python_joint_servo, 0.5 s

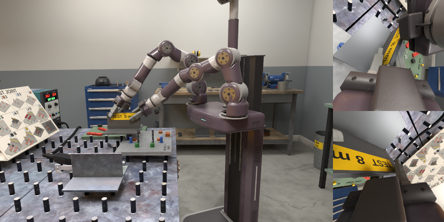R joints 6 17 34 94 -99 8 -30, 570 -279 198, 57 -20 -80, 74 54 39, 34. L joints -58 12 88 27 -87 30 139, 469 -239 191, 78 -30 -55, -4 -90 43, 29. Torso joints 683. Base. Camera 699 1055 481, -32 -93 -19, -94 33 -2
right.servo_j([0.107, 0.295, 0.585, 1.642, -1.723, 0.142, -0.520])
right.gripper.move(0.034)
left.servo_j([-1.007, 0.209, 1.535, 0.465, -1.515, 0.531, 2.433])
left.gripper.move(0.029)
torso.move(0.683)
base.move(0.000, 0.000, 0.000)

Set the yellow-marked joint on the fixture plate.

right.servo_j([0.102, 0.296, 0.570, 1.653, -1.693, 0.155, -0.505])
right.gripper.move(0.000)
left.servo_j([-1.014, 0.204, 1.527, 0.466, -1.494, 0.546, 2.443])
left.gripper.move(0.000)
torso.move(0.685)
base.move(-0.099, 0.038, -0.002)
